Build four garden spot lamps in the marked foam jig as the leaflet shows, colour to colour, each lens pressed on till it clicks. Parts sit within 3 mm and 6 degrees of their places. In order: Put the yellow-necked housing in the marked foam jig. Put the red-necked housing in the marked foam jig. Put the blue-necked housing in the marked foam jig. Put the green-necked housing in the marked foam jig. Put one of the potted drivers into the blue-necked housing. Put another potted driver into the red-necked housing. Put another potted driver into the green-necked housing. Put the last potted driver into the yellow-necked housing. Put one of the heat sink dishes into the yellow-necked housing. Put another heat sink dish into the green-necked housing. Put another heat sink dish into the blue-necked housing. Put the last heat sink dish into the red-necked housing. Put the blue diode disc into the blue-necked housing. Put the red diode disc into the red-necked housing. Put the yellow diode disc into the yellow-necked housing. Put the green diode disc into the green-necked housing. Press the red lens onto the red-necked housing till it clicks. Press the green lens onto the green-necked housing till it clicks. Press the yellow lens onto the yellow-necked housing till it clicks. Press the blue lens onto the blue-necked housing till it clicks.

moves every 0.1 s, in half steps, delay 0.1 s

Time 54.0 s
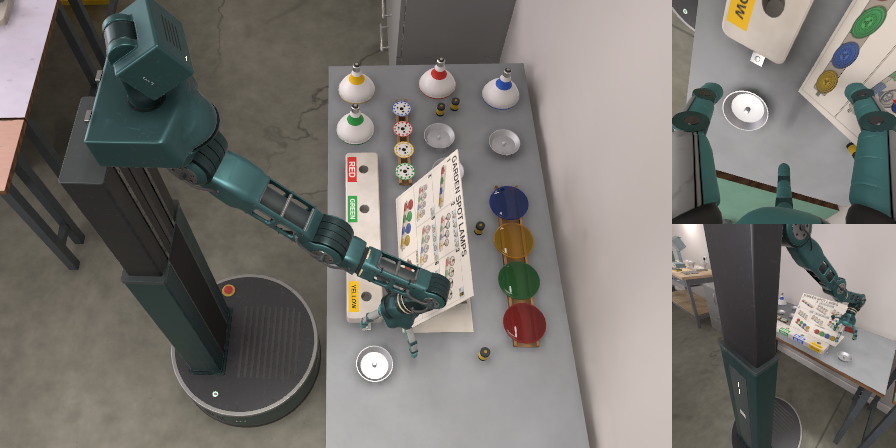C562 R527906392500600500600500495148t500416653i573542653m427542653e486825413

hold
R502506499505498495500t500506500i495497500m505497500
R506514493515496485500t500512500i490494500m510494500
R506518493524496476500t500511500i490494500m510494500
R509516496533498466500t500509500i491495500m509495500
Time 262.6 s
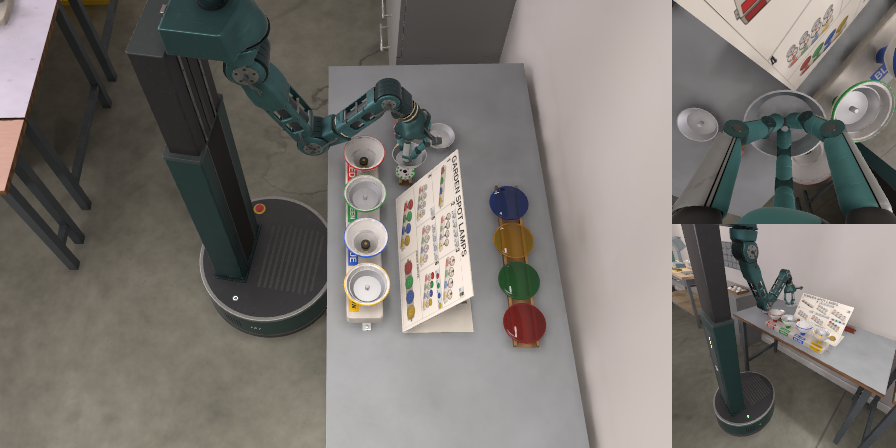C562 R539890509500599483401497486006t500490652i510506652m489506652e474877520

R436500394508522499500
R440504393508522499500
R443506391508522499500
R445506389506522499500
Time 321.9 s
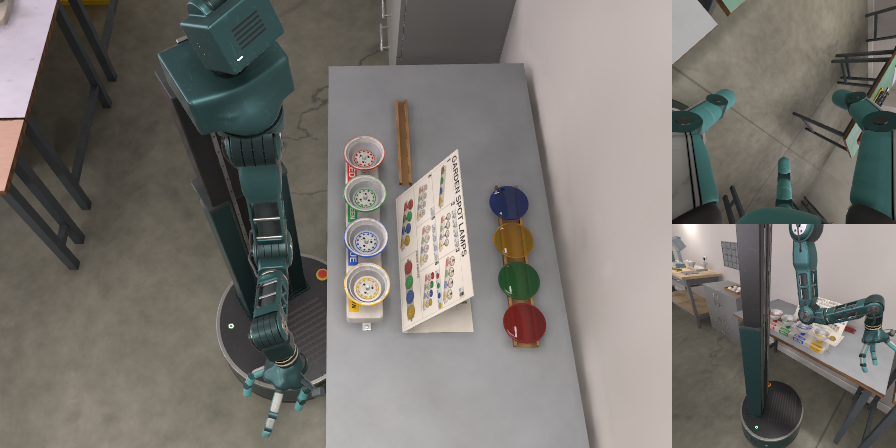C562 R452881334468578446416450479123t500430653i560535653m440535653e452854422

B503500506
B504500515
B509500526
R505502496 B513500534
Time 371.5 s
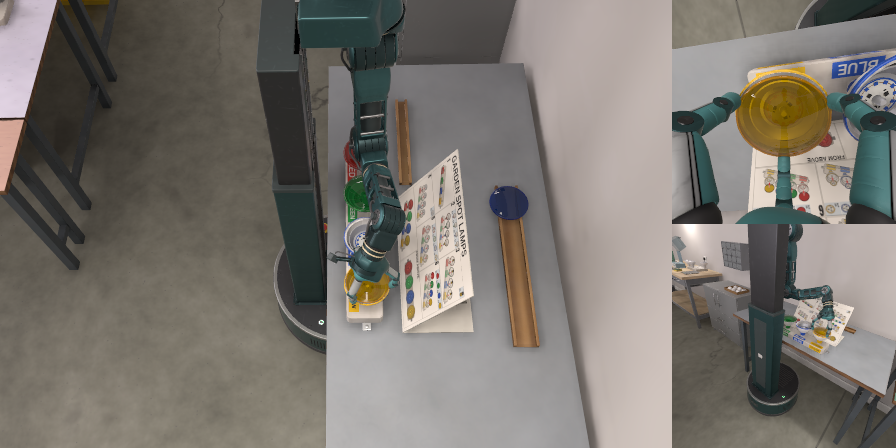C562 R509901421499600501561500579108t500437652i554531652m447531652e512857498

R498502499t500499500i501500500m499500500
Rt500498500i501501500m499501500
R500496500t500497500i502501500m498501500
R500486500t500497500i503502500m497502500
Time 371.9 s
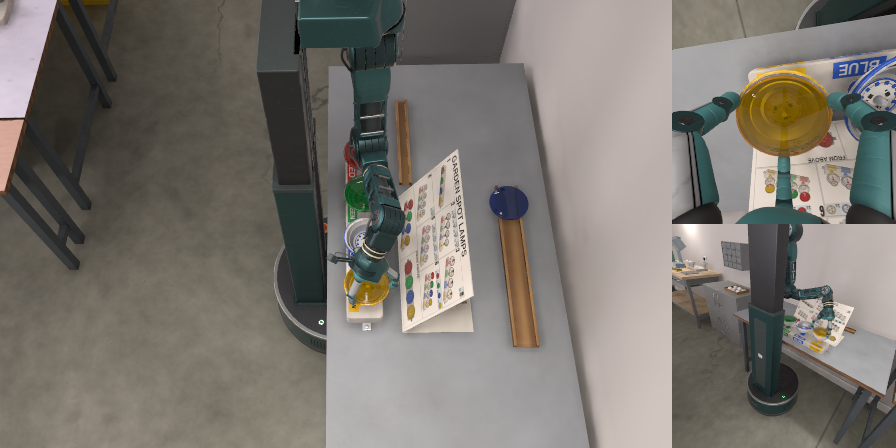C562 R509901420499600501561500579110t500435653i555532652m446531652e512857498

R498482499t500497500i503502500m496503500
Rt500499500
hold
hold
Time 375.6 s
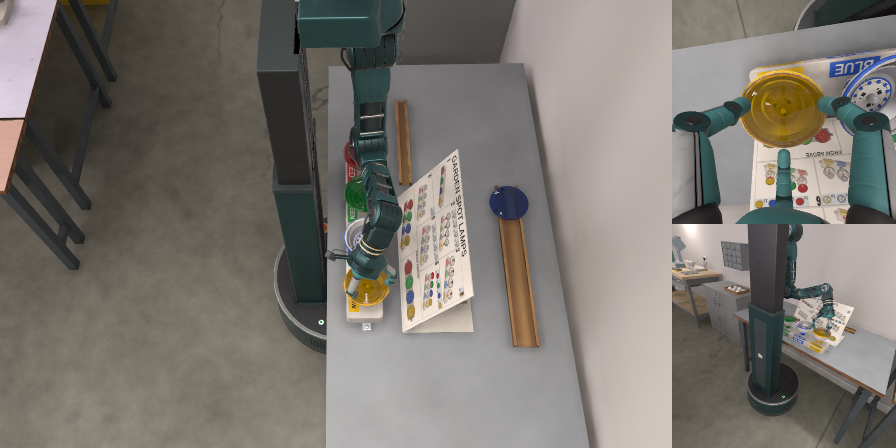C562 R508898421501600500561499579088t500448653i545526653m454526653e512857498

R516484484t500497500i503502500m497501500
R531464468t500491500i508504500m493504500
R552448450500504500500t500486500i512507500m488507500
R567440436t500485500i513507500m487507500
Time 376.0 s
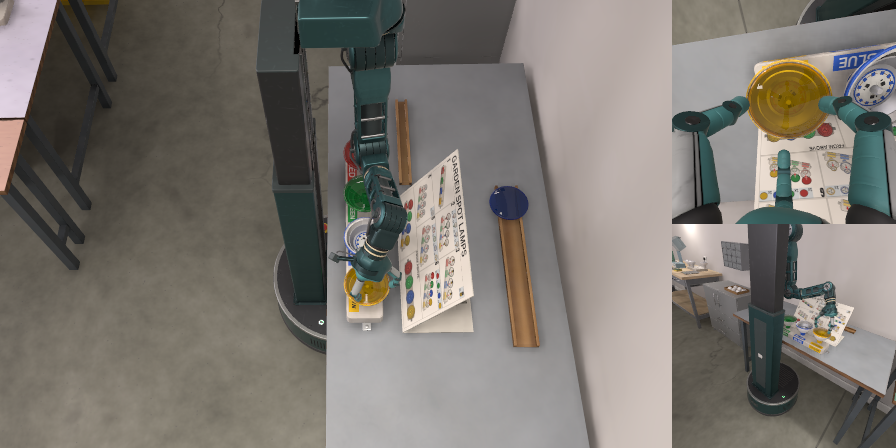C562 R512894417501600500562500579094t500444653i548528653m452528653e513856493

R578434429501504498500m491505499
R581434432501506498500
R586434435
R590436443500502500500
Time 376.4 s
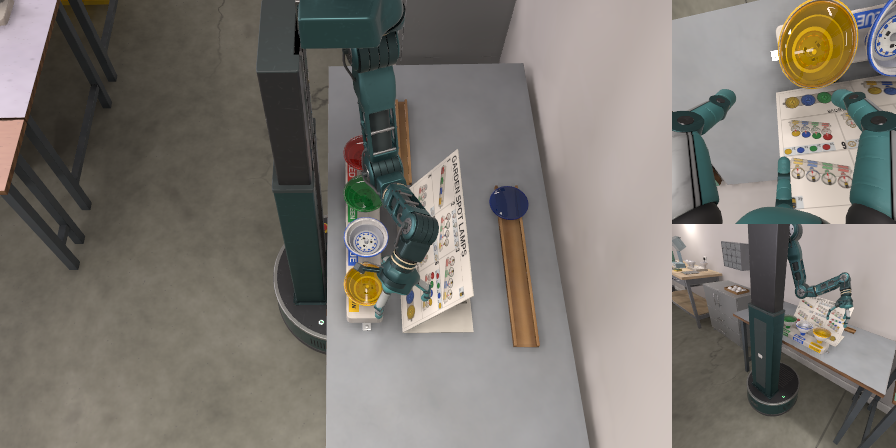C562 R528880403501600500565499576123t500430653i560535653m440535653e521851473

R595438453497500501500
R603440466497498501500
R610446485500494500500
R615454504502492501500
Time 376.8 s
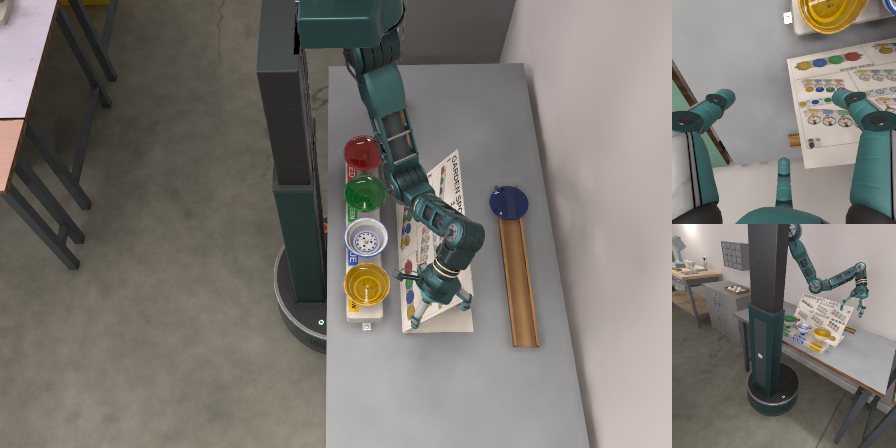C562 R549867392500600500565500576124t500430653i561535653m439535652e534840458

R613466526501490503500
R612480545501488503500
R603500565501486504500
R594516579501486504500
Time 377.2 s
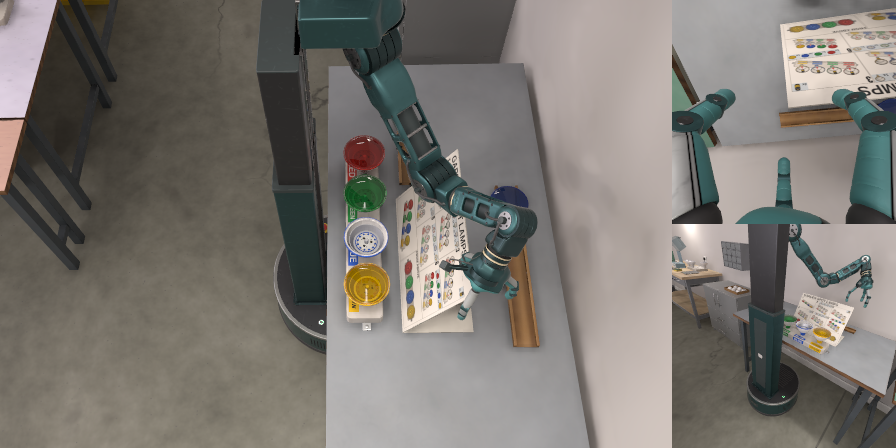C562 R574859397498600501559501581124t500429653i561535653m439535652e549832456

R580532591501486504500
R568542596501486503500
R556550598501486503500
R549554602501486503500
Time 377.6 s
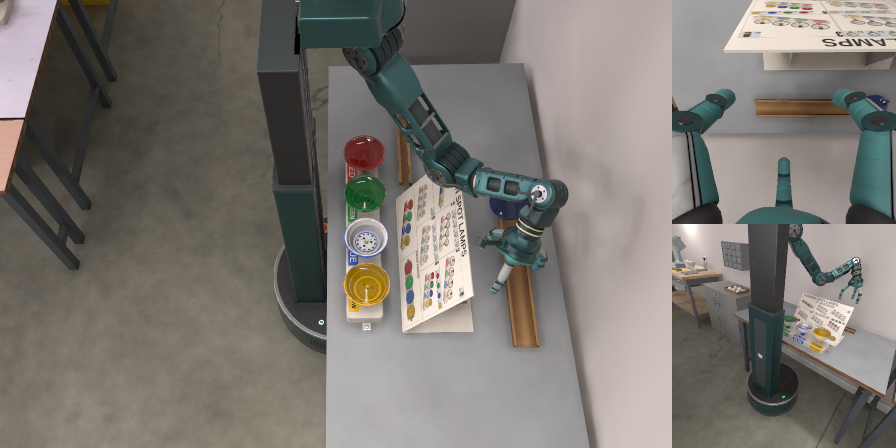C562 R592865416494600500550502587124t500429653i561535653m439535652e557835468

R544556605501486503500
R540554603501488503500
R537556605503488503500
R535558606501488503500
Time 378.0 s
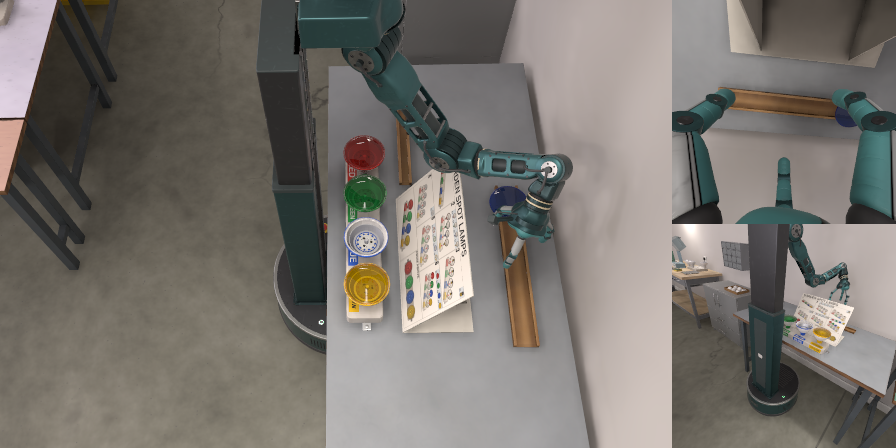C562 R602877439492600500541503591124t500429653i561535653m439535652e557840482

R533560605501488503500
R529560604502488501500
R527562604501486498500
R525566603501486496500
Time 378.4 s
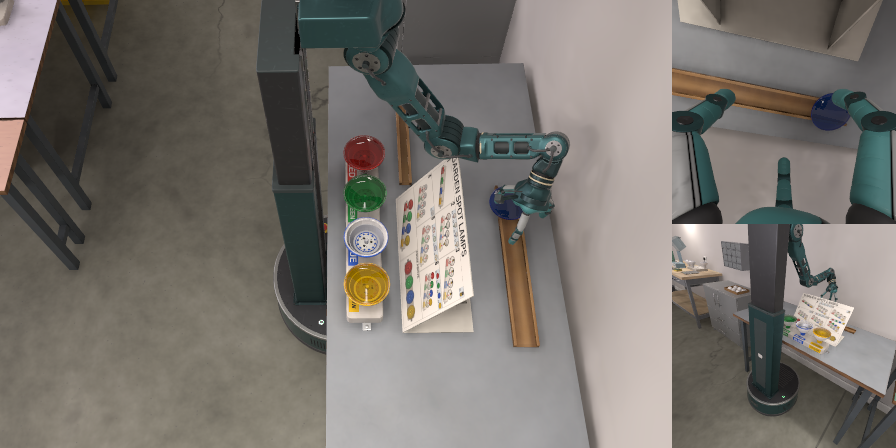C562 R610890462489599500532504595124t500429653i561535653m439535652e557843493

R524572600502484494500
R522576595502482492500
R516578585503482490500
R512578573504482489500
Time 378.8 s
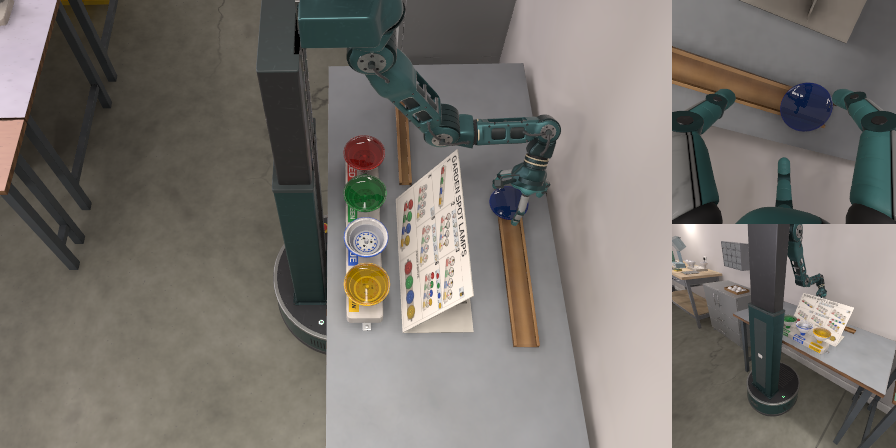C562 R615906484493600499520503598124t500429653i561535653m439535652e557844503

R507566549503486490500
R503546524502492494500
R501524509501496496500
hold
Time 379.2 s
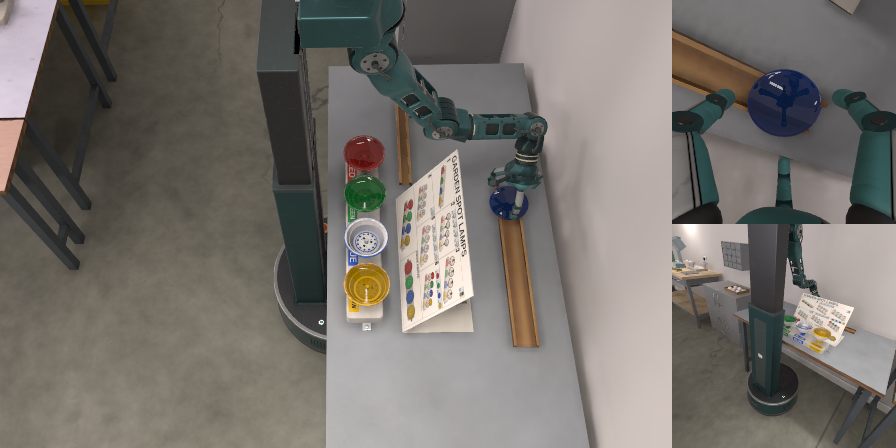C562 R617920496499600500510500600124t500429653i561535653m439535652e556844507

hold
hold
R499512497500508500500
R495524496500514500500
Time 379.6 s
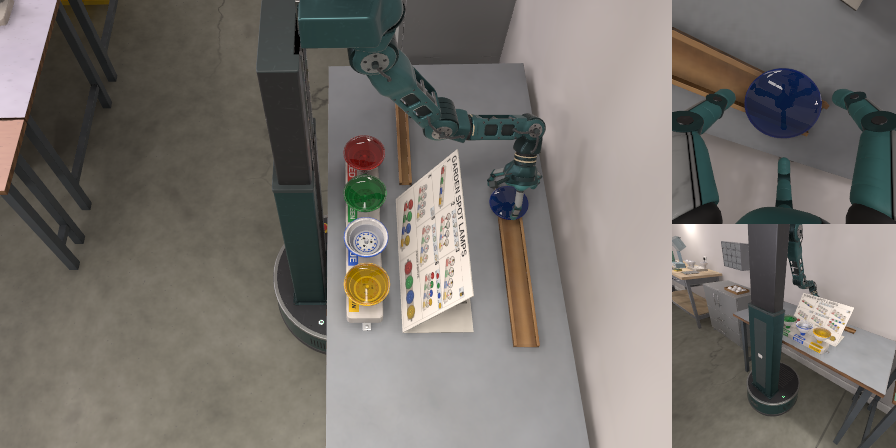C562 R617922496500600500510500600124t500429653i561535653m439535652e556844507

R497530497500512500500
R499534497498508499500
R499528497
R498520499500502500500
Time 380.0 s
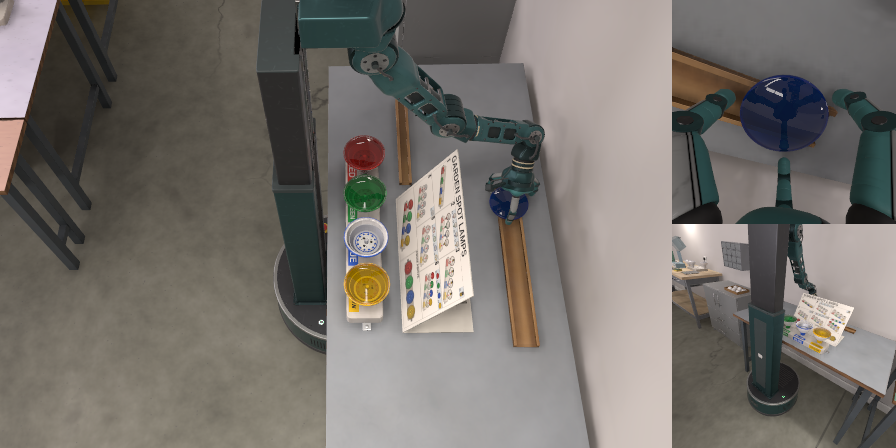C562 R616929495500600499518501598124t500429653i561535653m439535652e560842508

R500510500
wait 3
Rt500506499i497498499m505497500
hold
Rt500505500i497498500m505497501
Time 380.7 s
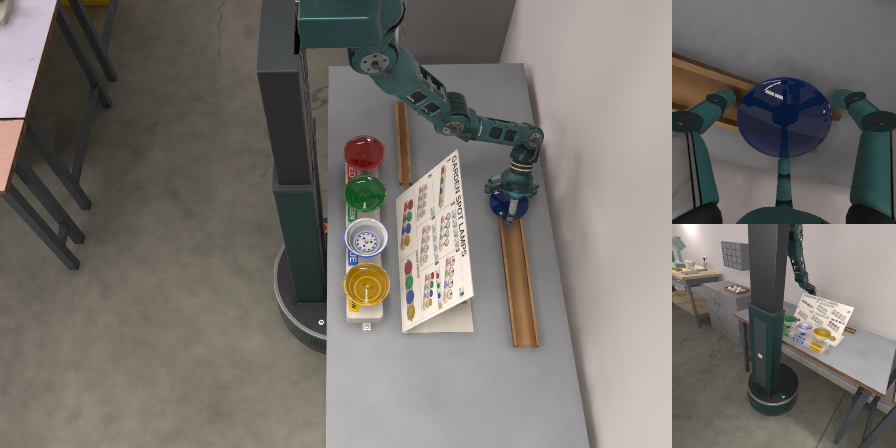C562 R616931495500600500518500598121t500431653i560535653m440534652e562840508

Ri495497500m505497500
Rm505497500
Rt500502500i496498500
Rt500503500i499500500m500500501
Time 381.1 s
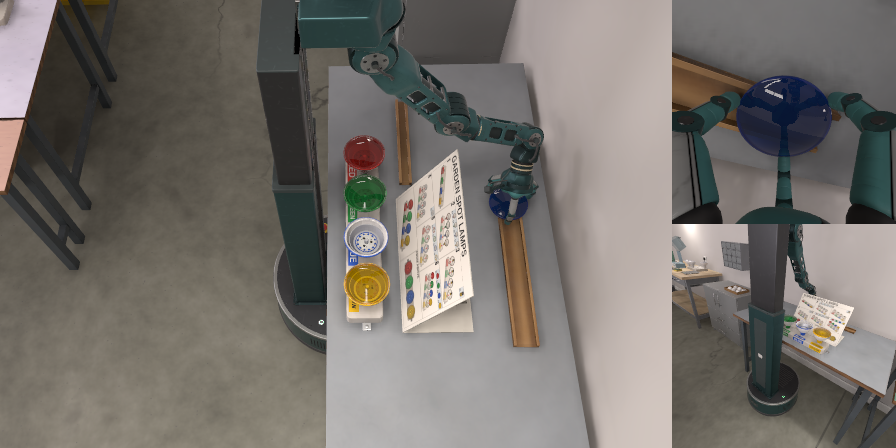C562 R616931495500600500518500598110t500436653i555532652m447531652e562840508

Rt500499500m501499500
Rt500502500i494497500m507496500
Rt500506501i489494501m512493500
Rt500510500i486492500m513492500
hold
R501488498
R501466496
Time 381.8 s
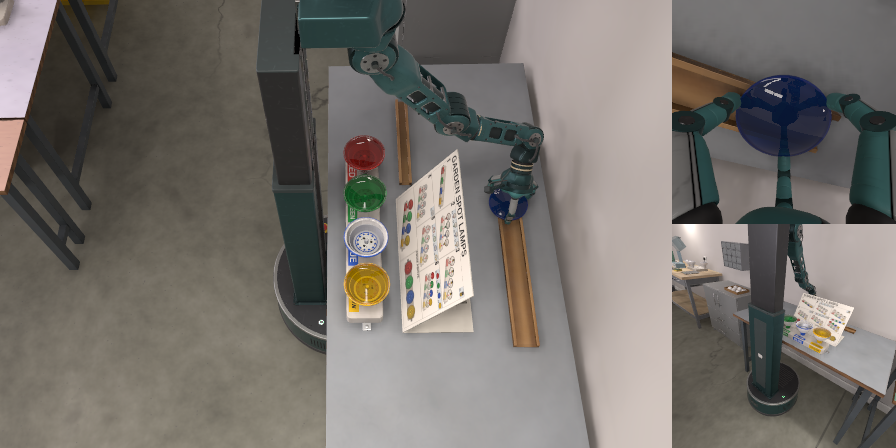C562 R616931495500600500518500598106t500437653i553531652m448530652e562840508

R497438489495498503500
R495412475489496507500
R492398460487496508500
R486392447487496508500
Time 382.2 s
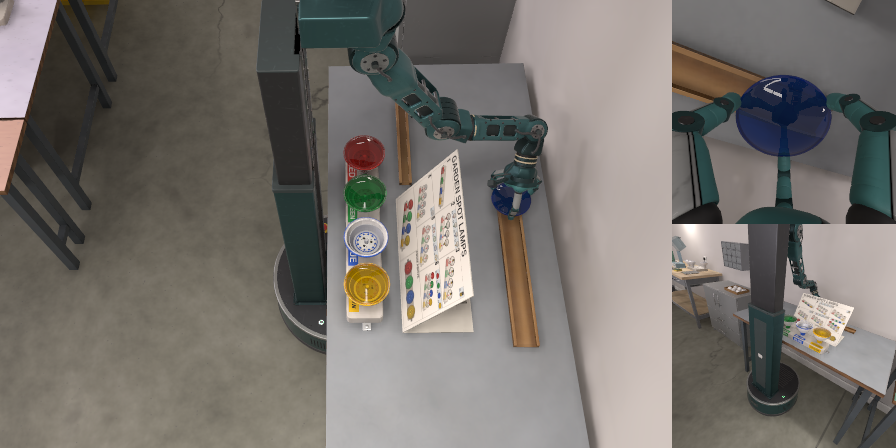C562 R616918492498600496517505598106t500437652i553531652m448530652e556844507

R480390439487496506500
R475392433486496504500
R470396431487496502500
R466398430489496503500
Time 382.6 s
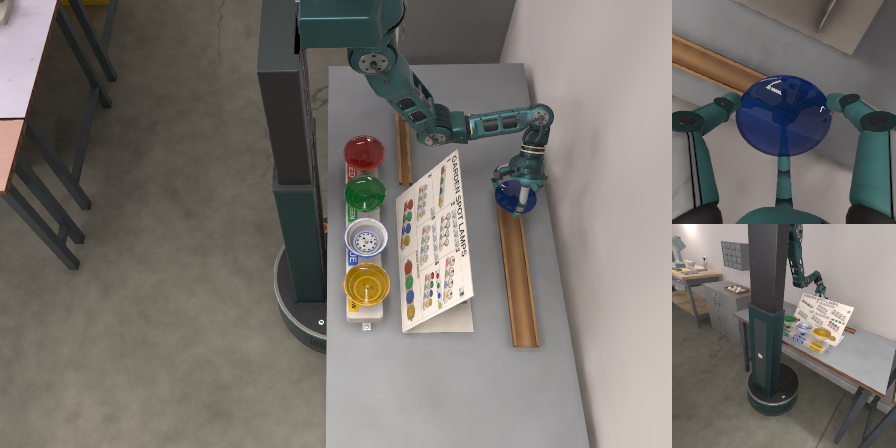C562 R612894479494599486514515598106t500437652i553531652m448530652e552847504

R460402428489498501500
R452406428487500500500
R439414428490500499500
R427422428490502499500
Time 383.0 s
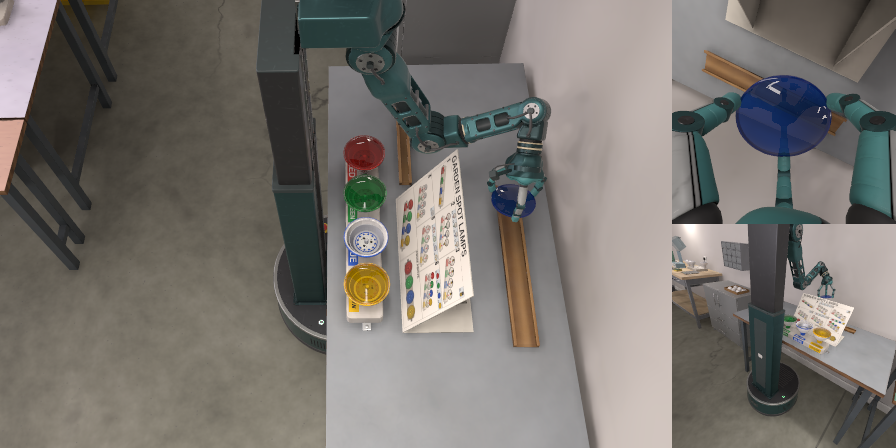C562 R603872464495597478512522597106t500437652i553531652m448530652e549848499

R415434432490504499500
R404446439492506498500
R393462448497510497500
R385478454499514497500
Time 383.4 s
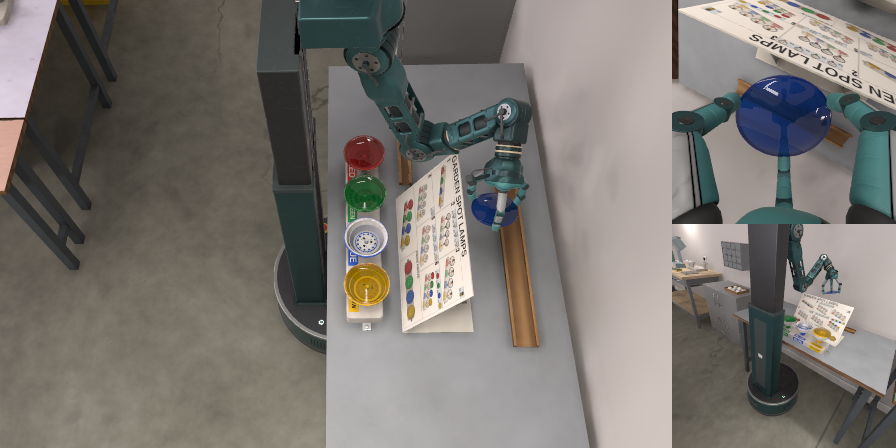C562 R585857449497596473515527595106t500437652i553531652m448530652e542851495

R380496463501516498500
R378514473504518499500
R381534484510520501500
R386550495515524501500
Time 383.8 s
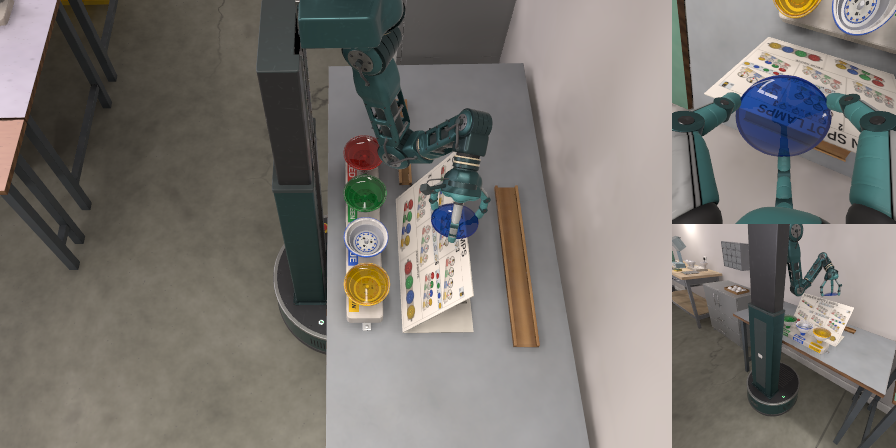C562 R558856441496597475527525593106t500437652i553531652m448530652e528855493

R391562506515526501500
R396568517515524501500
R403574527515522499500
R408578537514522496500
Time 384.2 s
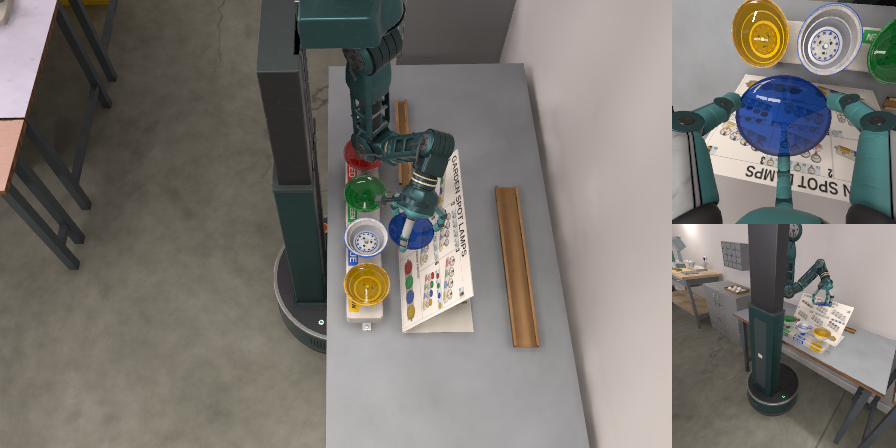C562 R534869442493599487543514589106t500437652i553531652m448530652e512857503

R417582542510520495500
R429584544509518492500
R447574540507516492500
R469558524504510493500
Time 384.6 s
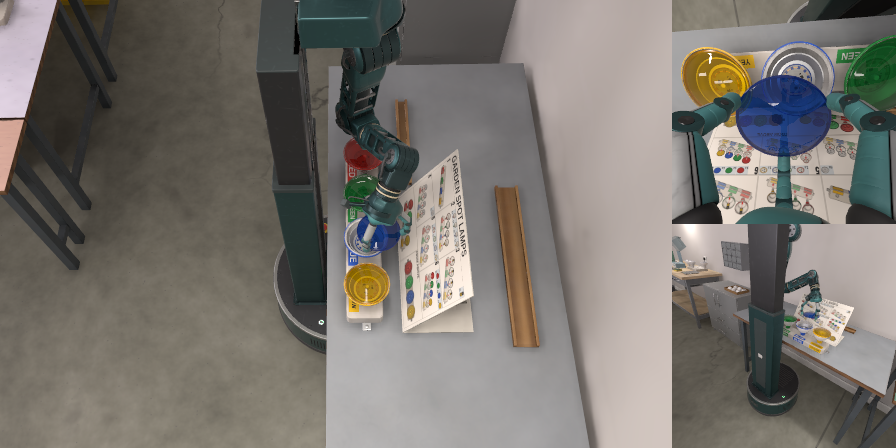C562 R515887451497600498557504582106t500437652i553531652m448530652e503854523

R486536510503506497500
R495516503500502500500
hold
hold
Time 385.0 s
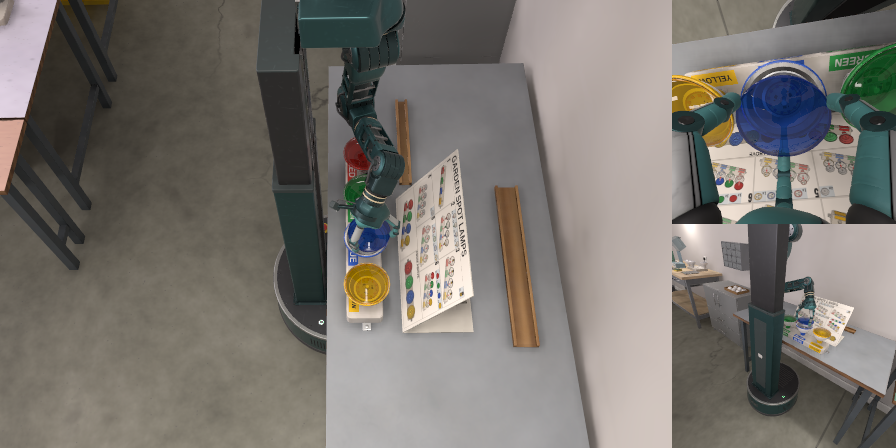C562 R511896455501600500561499579106t500437652i553531652m448530652e503852530

hold
R500498500
hold
R499498497
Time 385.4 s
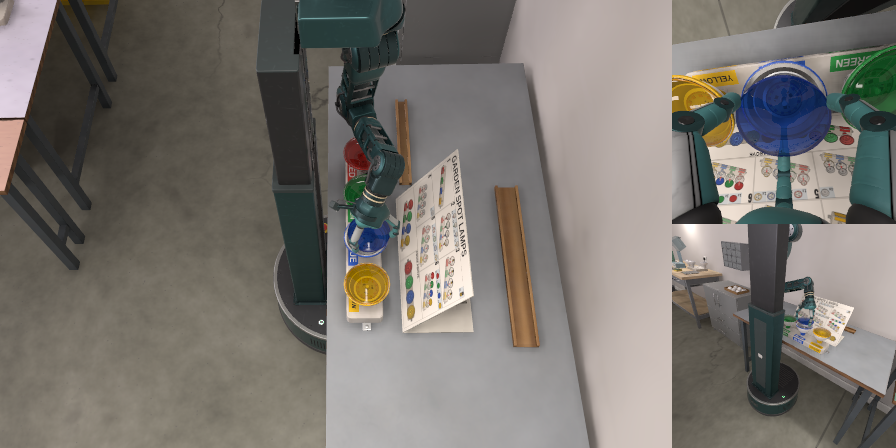C562 R511896455500600500561500579106t500437652i553531652m448530652e503852530

R499498497
hold
hold
R494514504t500507500i490493500m510493500
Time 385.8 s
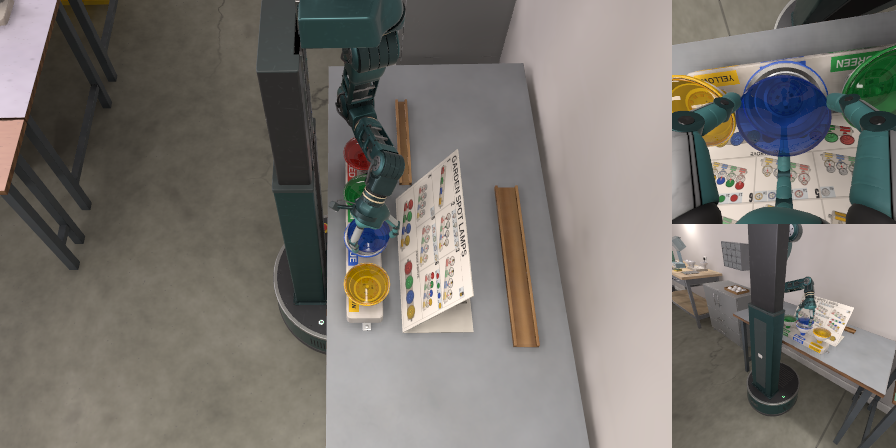C562 R511895454500600500561500579106t500437652i553531652m448530652e503852530

R489526507499500502500t500505500i492494500m508494500
R492526506t500504500i494495500m506495500
R497520501t500503500i495496500m505496500
Ri496496500m504497500
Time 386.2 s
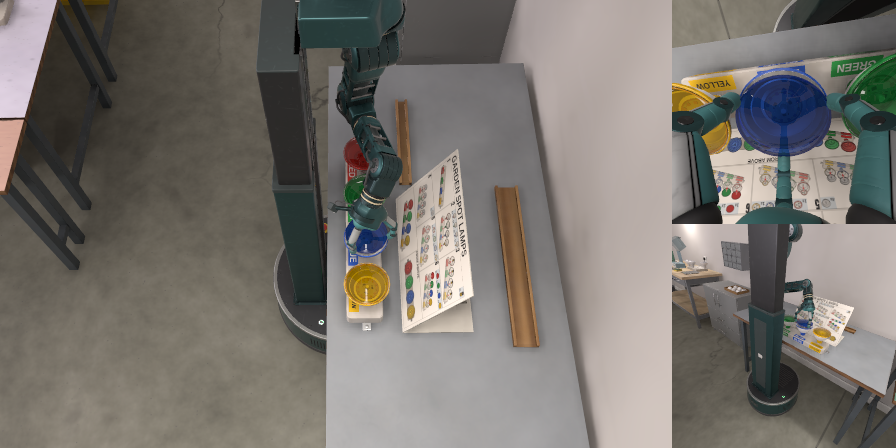C562 R509900455500600500561501579107t500437652i554531652m448530652e503851532

R500502500t500502500i496497500m504497500
Ri497497500m503497500
Ri497497500m503497500
Rt500501500i498498500m502498500
Ri499499500m501499500
R500502500t500499500i501500500m499500500
Rt500499500
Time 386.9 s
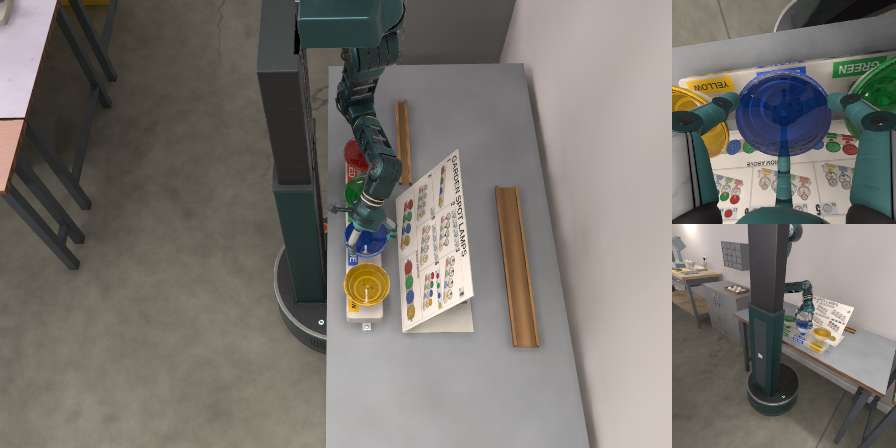C562 R509901455499600500561501579108t500436652i554531652m447530652e503851533

R500498500t500498500i502501500m498501500
R500488500t500497500i502501500m498501500
R500482500t500496500i504502500m495503500
R500486500t500498500
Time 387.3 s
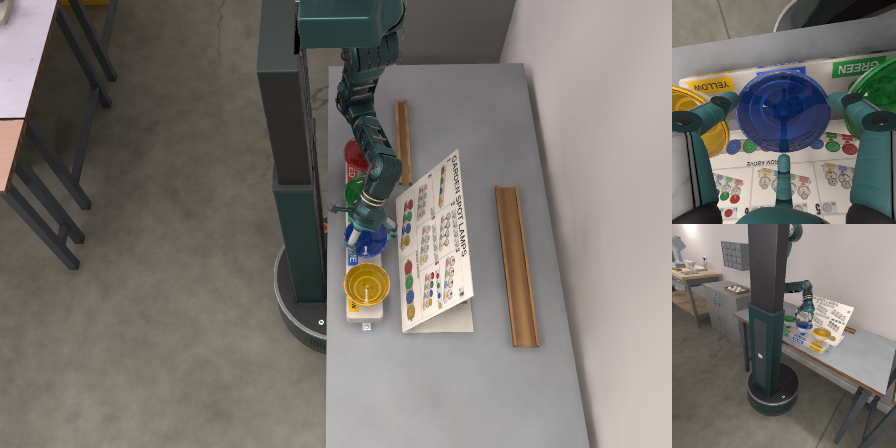C562 R509900455499600500561501579112t500434652i556532652m446531652e503851533

Ri502501500
Rt500501500
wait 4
R500502500
hold
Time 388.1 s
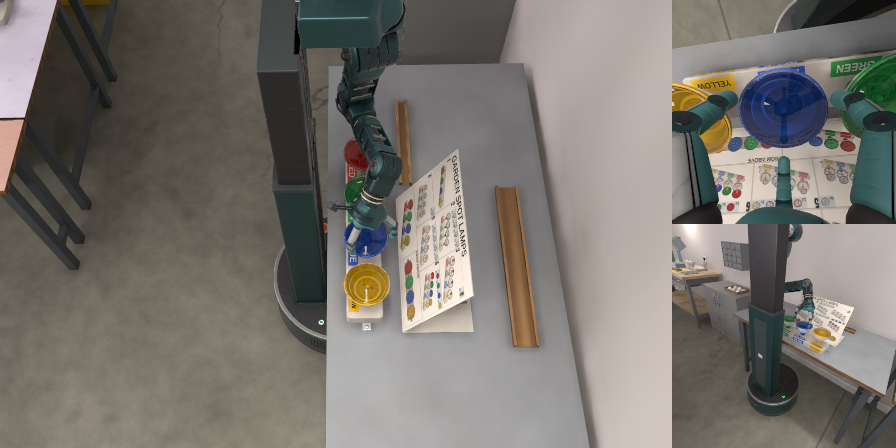C562 R509898455499600500561501579118t500432652i558534652m442534652e503851532

hold
hold
Rt500506500i494497500m505497500
Rt500512500i490494500m510494500
Rt500511500i489494500m511494500
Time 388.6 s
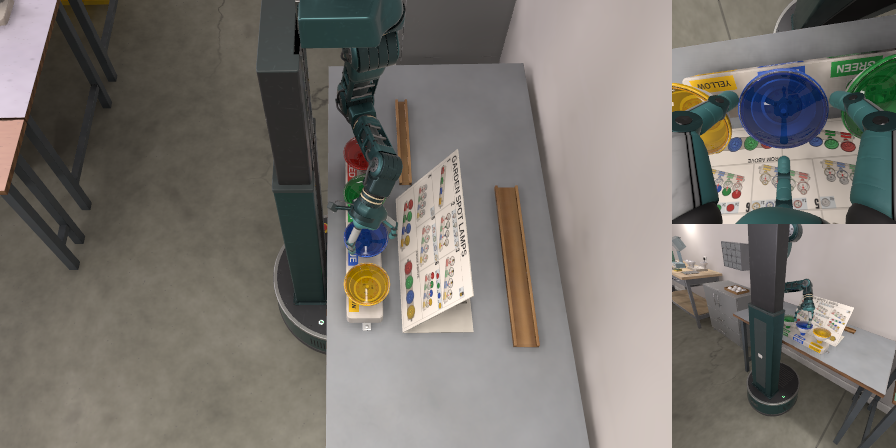C562 R509899455499600500561501579112t500436652i556532652m444532652e503851532

Rt500508500i495497500m505497500
Ri495497500m505497500
Rt500500501i499499500m501500500
Rt500495500i495497500m505497500
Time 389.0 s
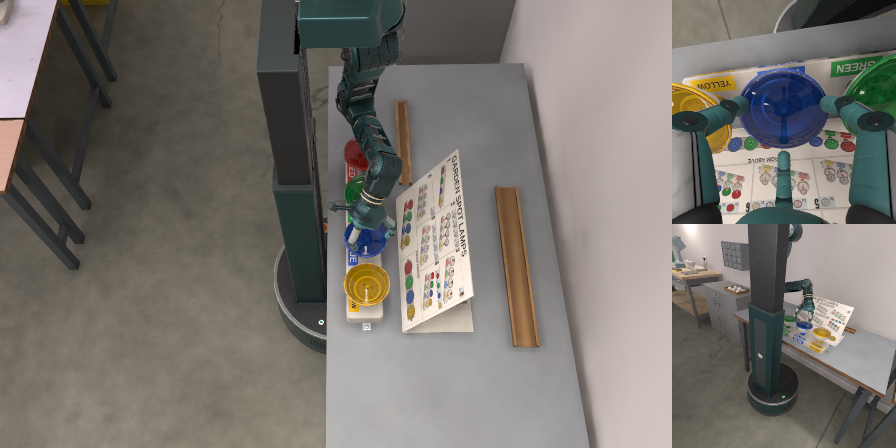C562 R509899455499600500561501579092t500446652i547527652m453527652e503851532

Rt500498500i498499500m502499500
Ri499500500m501500500
Rt500504500i497499500m502499500
Rt500502500i501500500m499500500
Rt500502500i498499500m502499500
R498504499t500503500i501501500m499500500
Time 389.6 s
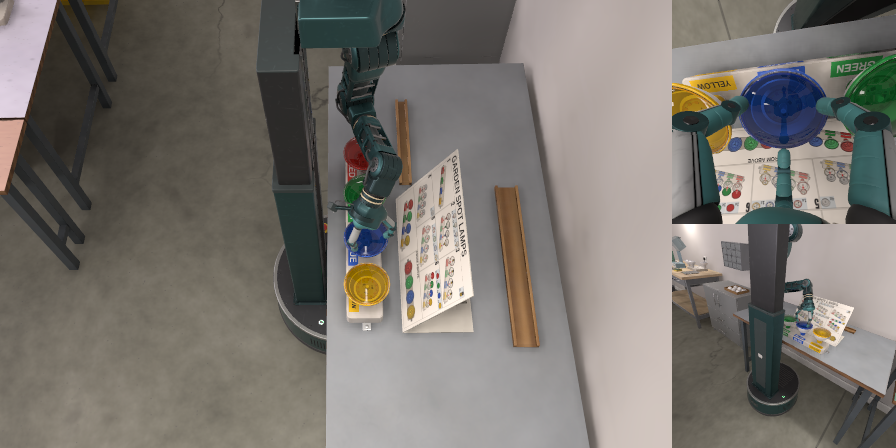C562 R509899455499600500561501579088t500445652i544526652m455526652e503851532

R496510499501500498500
R496516501t500502500
R497520501
R500522500
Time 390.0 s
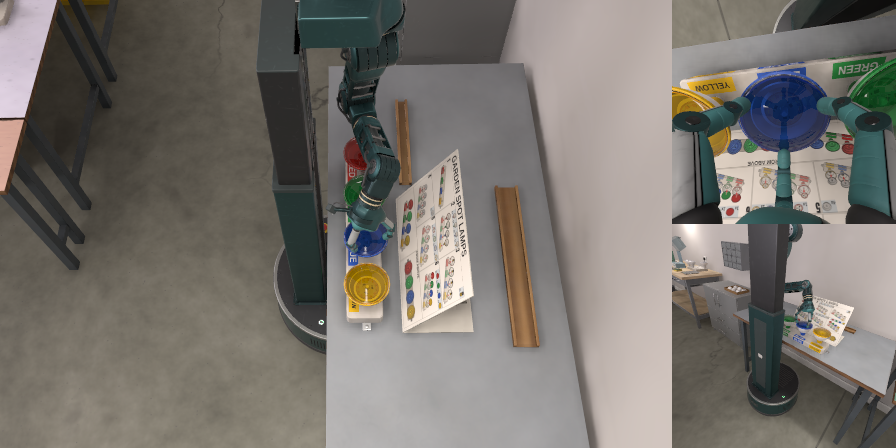C562 R509900455500600500561500579087t500448652i545526652m455526652e504851533

R500528500
R498530499i500500502
R498530499m499500502
R500524500
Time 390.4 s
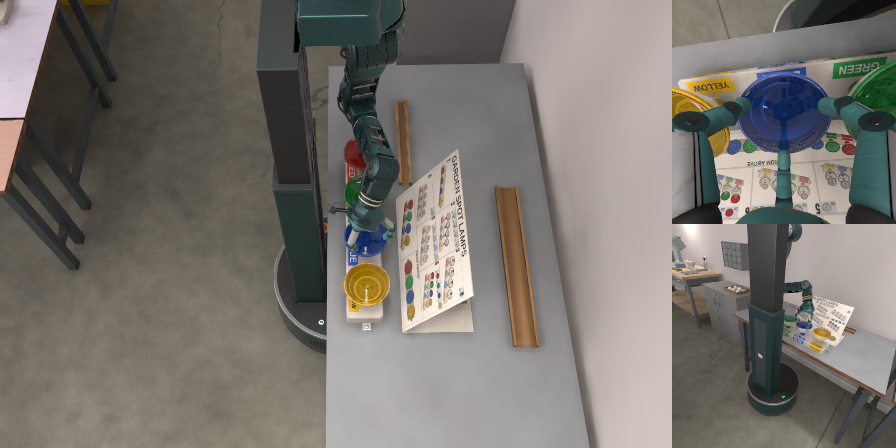C562 R509901455501600500561499579088t500448652i545526650m455526651e505851533

R500512500
R498500499i500500503
R498486499m499501502
R500482500
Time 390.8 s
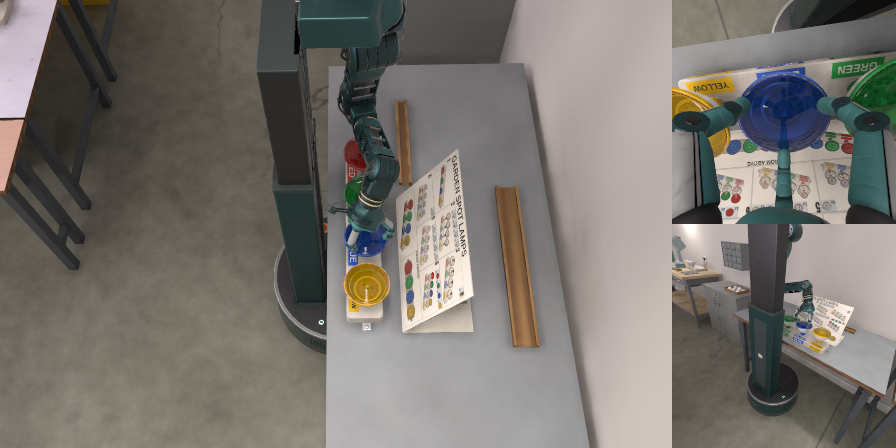C562 R509900455501600501561499579088t500448652i545526653m455526653e505852533

R499488502i500500499m501500500
hold
Rm501500499
hold
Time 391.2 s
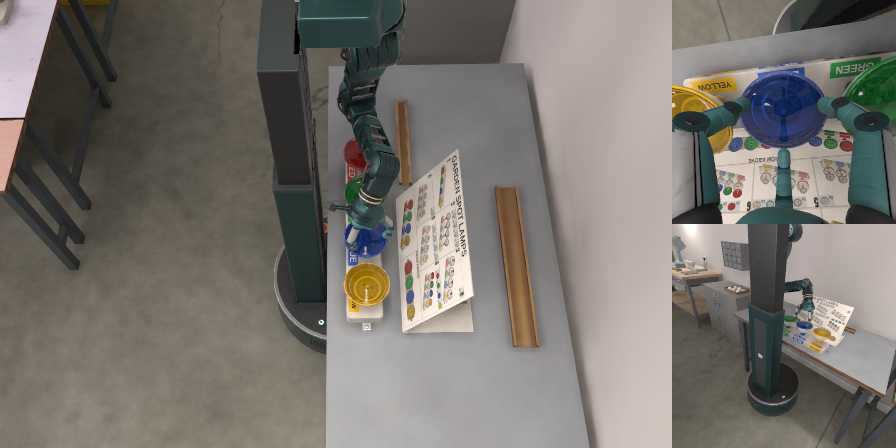C562 R508898455500600500561500579088t500448652i545526653m455526653e504851533

R501488496t500494500i505503500m495503499
R501466492t500488500i510506500m490506500
R500446475t500484500i514508500m486508500
R499436451t500487500i511507500m488507500
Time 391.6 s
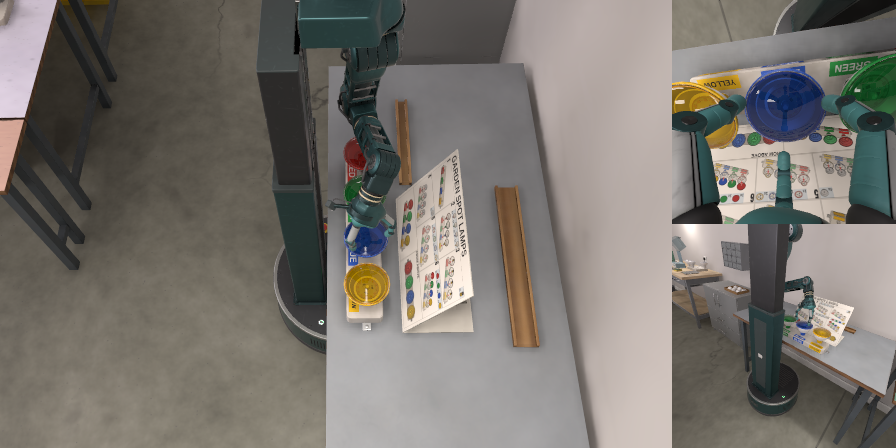C562 R508893454500600500561500579103t500439653i552530653m448530653e505852531

R500432435t500493500
R501432431502500501500
R501440439
R498454453
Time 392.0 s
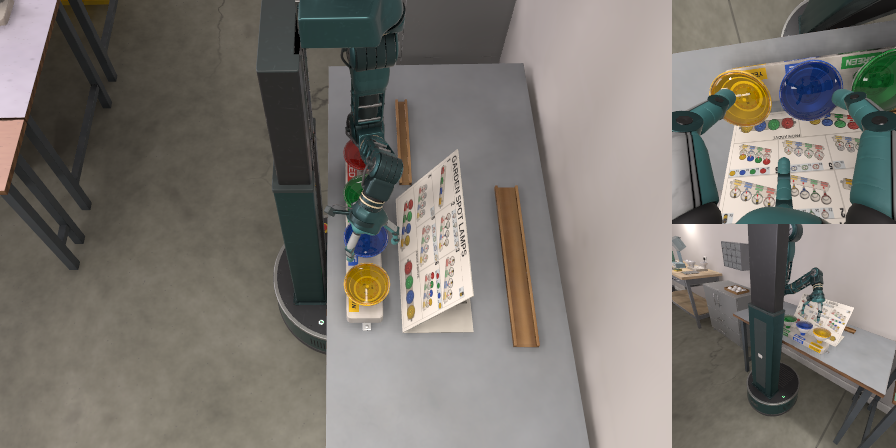C562 R509878440500600500561500579123t500430653i560535653m439535653e510856512

R499470472
hold
R500498500
hold
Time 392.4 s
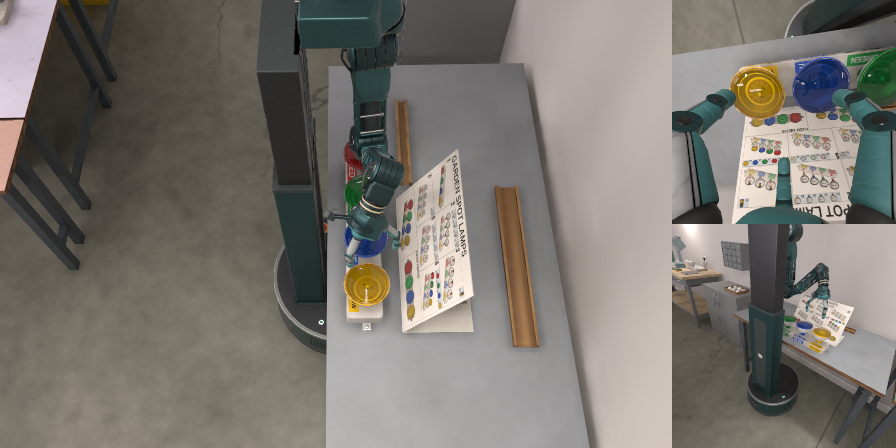C562 R508873435500600500561500579124t500430653i561535653m439535653e512857500

hold
hold
hold
hold
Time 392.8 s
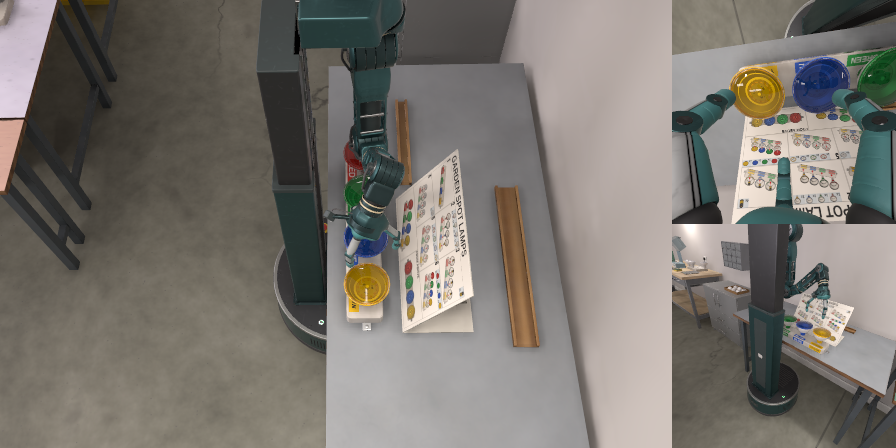C562 R508873435500600500561500579124t500430653i561535653m439535653e512857500

hold
hold
hold
hold
hold
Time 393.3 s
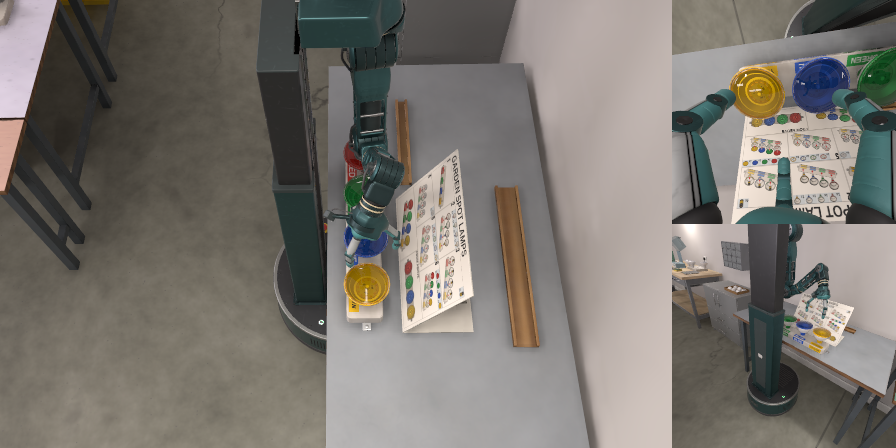C562 R508873435500600500561500579124t500430653i561535653m439535653e512857500

hold
hold
hold
hold
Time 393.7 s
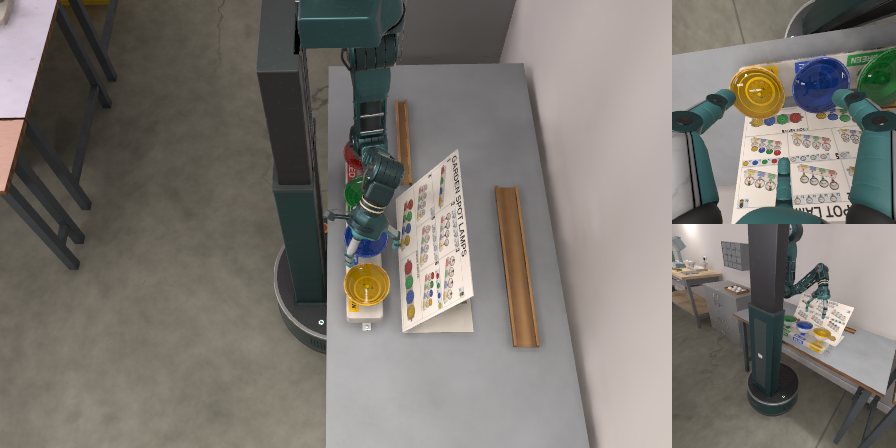C562 R508873435500600500561500579124t500430653i561535653m439535653e512857500

done
